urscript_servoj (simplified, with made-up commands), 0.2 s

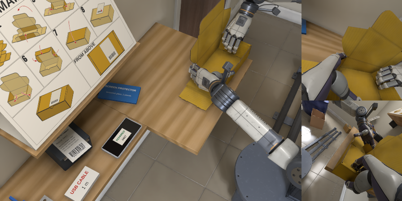R joints 21 41 -39 111 75 -68 -47, 411 -108 846, 0 9 -100, 6 99 9, 26, tips 15 27 124, 21 69 125, 4 68 125, -12 66 122, -28 67 109. L joints -13 19 -10 116 58 -44 35, 436 72 873, 4 -91 -41, -99 -9 11, 96, tips 21 30 113, 21 -123 113, 4 -122 116, -12 -120 114, -28 -116 93. Torso joints 737. Base. Camera 177 942 1809, 32 -52 -79, -85 -52 0
right: servoj([0.3716, 0.7184, -0.6878, 1.9377, 1.3101, -1.1933, -0.8135])
right: rq_move(186)
right: set_thumb([0.015, 0.027, 0.124])
right: set_index([0.021, 0.069, 0.125])
right: set_middle([0.004, 0.068, 0.125])
right: set_ring([-0.012, 0.066, 0.122])
right: set_little([-0.028, 0.067, 0.109])
left: servoj([-0.2251, 0.3384, -0.1737, 2.0276, 1.0133, -0.7598, 0.6026])
left: rq_move(0)
left: set_thumb([0.021, 0.030, 0.113])
left: set_index([0.021, -0.123, 0.113])
left: set_middle([0.004, -0.122, 0.116])
left: set_ring([-0.012, -0.120, 0.114])
left: set_little([-0.028, -0.116, 0.093])
set_torso([0.737])
set_base([0.000, 0.000, 0.0000])

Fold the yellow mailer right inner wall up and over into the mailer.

right: servoj([0.3671, 0.7257, -0.6825, 1.9377, 1.3168, -1.1908, -0.8226])
right: rq_move(194)
right: set_thumb([0.015, 0.031, 0.124])
right: set_ring([-0.012, 0.066, 0.121])
right: set_little([-0.027, 0.062, 0.109])
left: servoj([-0.2243, 0.3383, -0.1778, 2.0194, 1.0202, -0.7511, 0.5870])
left: set_thumb([0.015, 0.029, 0.113])
left: set_index([0.021, -0.121, 0.114])
left: set_middle([0.004, -0.122, 0.115])
left: set_ring([-0.012, -0.119, 0.114])
left: set_little([-0.028, -0.116, 0.094])
